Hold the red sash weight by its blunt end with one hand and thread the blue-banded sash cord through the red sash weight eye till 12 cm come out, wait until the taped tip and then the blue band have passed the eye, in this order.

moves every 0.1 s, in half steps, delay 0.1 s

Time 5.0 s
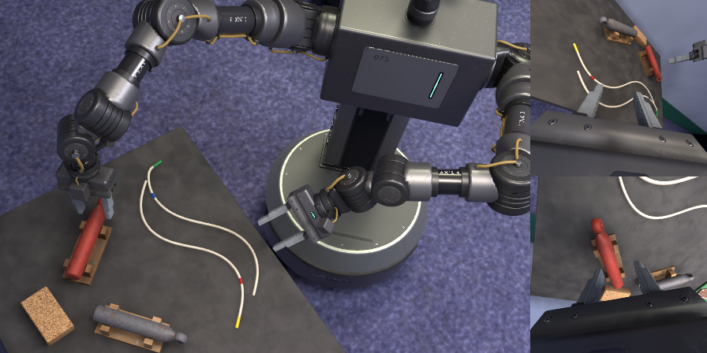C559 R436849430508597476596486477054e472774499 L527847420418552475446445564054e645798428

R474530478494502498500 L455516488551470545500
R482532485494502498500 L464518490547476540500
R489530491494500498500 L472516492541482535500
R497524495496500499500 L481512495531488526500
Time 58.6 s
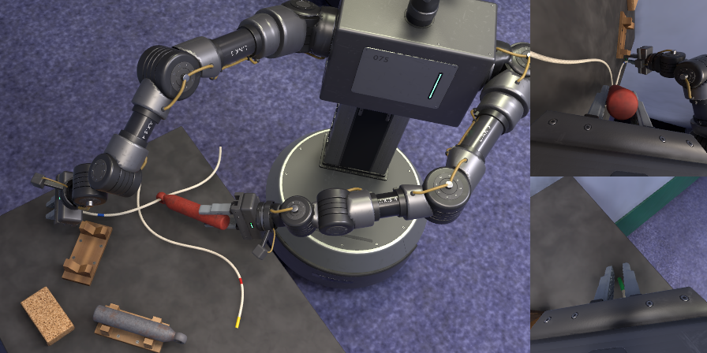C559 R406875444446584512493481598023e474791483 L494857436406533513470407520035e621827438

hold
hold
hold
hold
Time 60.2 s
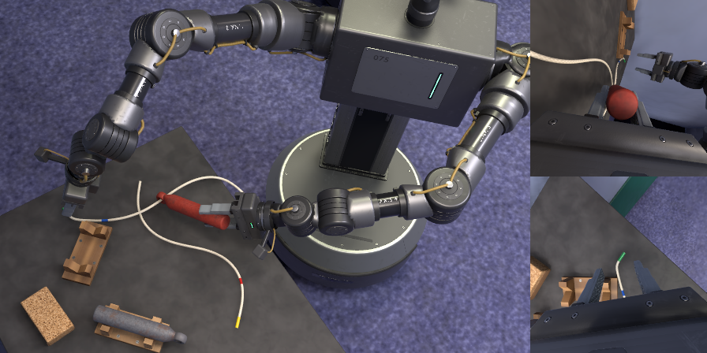C559 R422860443472596498505504600054e469779499 L494857436406533513470407520035e621827438

R622466501478524455500
R622472501479524454500
R624480502480524452500e470514569
R621486502483522452500e470526564
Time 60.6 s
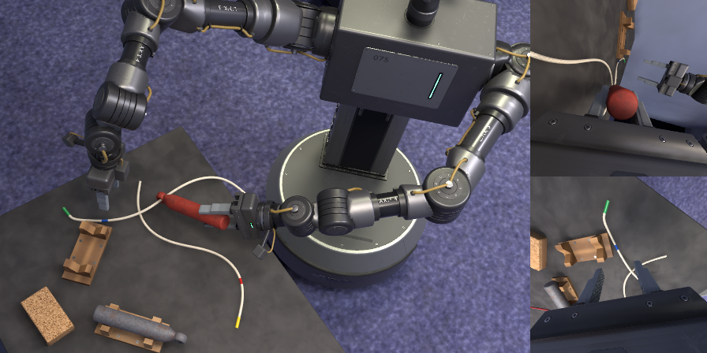C559 R445853443500599484524516596054e463777514 L494857436406533513470407520035e621827438

R624490502487522450500
R622494501487520450500
R612502500490518453500
R595508502494516458500
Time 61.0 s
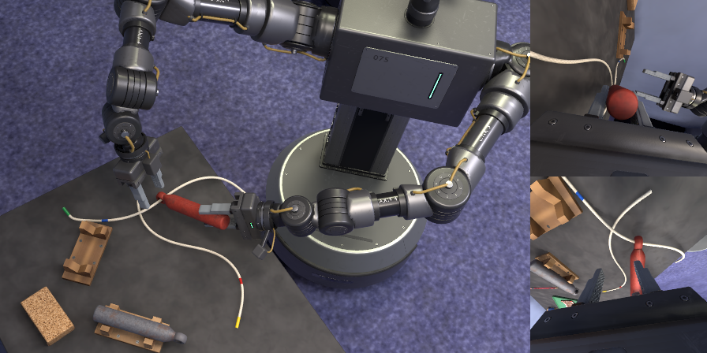C559 R469851443528592471544514589054e457784526 L494857436406533513470407520035e621827438

R572510501496512468500
R554510501497508476500
R530504502497504487500
R512502502
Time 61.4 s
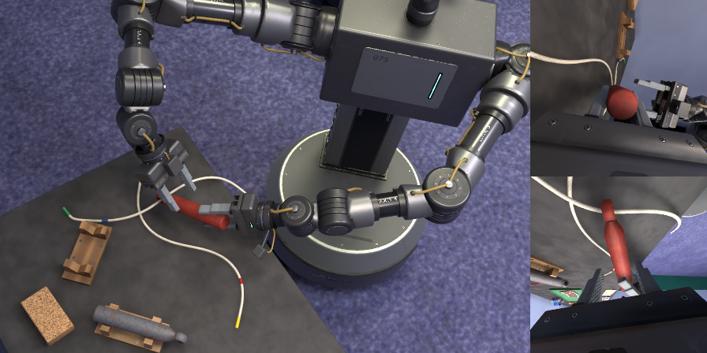C559 R484853443546582465554506584054e454793532 L493858436406533513470407520035e621827438

hold
hold
hold
hold
R506502500
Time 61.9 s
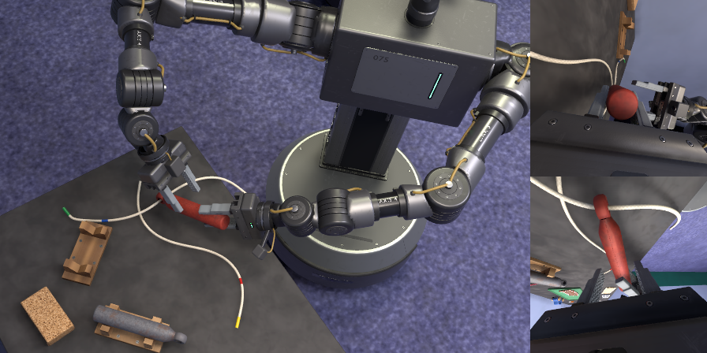C559 R485854443547581465554505584054e453794532 L493858436406533513470407520035e621827438

R508508496497502500500
R514516493496502502500
R515520492496502502500
R518524491
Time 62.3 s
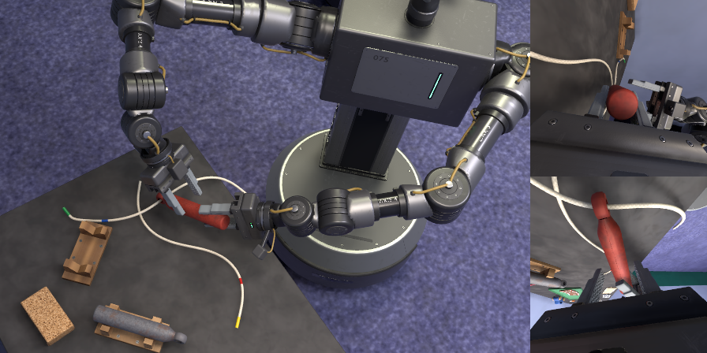C559 R487856442546580463555507583054e453795532 L493858436406533513470407520035e621827438

R519524490497500500500
R517524489
R516522490499500502500
R514516493
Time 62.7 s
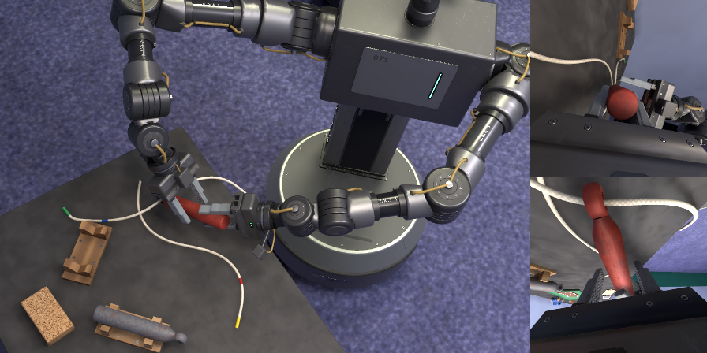C559 R490862439546580462555508583054e453796530 L494858436406533513470407520035e621827438

R509508495
R506502500
hold
hold
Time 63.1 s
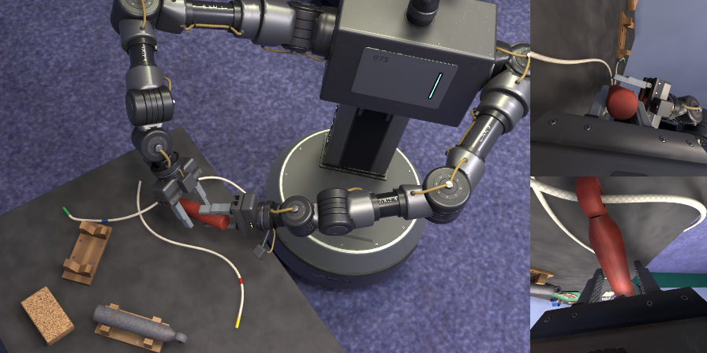C559 R491864438546580462555508583054e453796528 L493857436406533513470407520035e621827438

R502498501
hold
R502498501500500500460
R502498501500500500460
R502498501500500500460
R502496501500500500460
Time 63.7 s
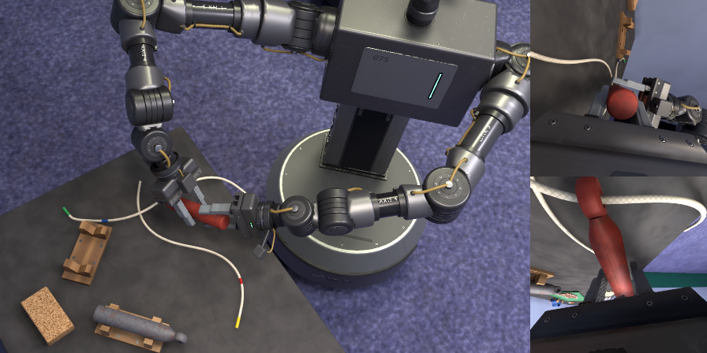C559 R491864438546580462555508583035e453796528 L493858436406533513470407520035e621827438

R503496503
hold
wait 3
L502496501500500500521
hold
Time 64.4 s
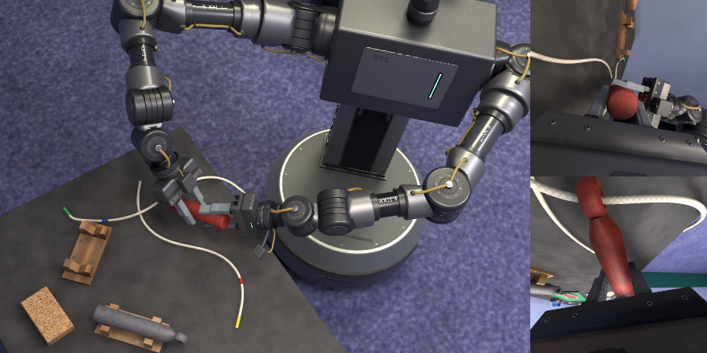C559 R491864438546580462555508583035e453796528 L494857436406533513470407520035e621827438

hold
L504504501502500501500
hold
hold
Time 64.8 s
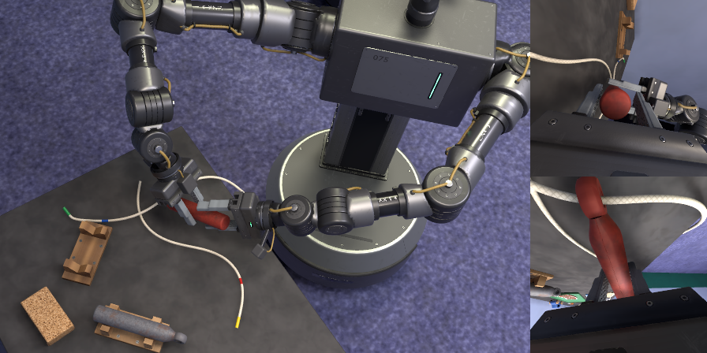C559 R491865439546580462555507583035e453796528 L493857436406533513470407520056e621826438

hold
hold
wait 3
R502492501 L504500501
hold
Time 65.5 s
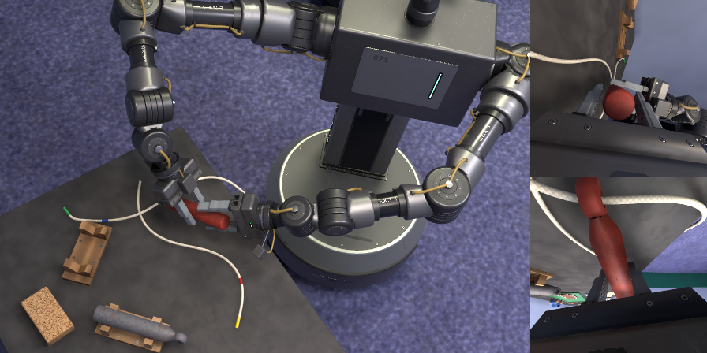C559 R491865438546580462555508583035e453796528 L493857436406533513470407520056e621827438

hold
hold
L518492500
L537484497
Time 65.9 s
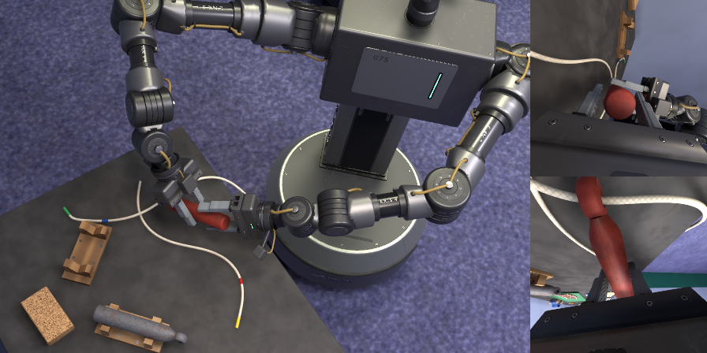C559 R491865438546580462555508583035e453796528 L494858436406533513470407520056e621827438

L563476490e563482462
R500490503 L576470491e576478459
R491486505503506500500e498504506 L581462490e580474458
R481482507506512500500 L579454490
